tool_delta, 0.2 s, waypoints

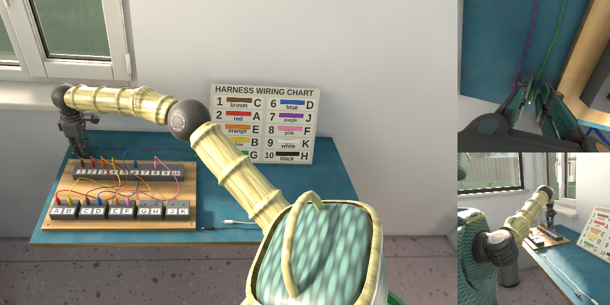R -471 900 907, 0 100 0, 6 0 -100, 18. Base. Camera 931, 7 69 72, 100 -10 0

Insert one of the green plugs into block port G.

R500500509500500499500 B500500500
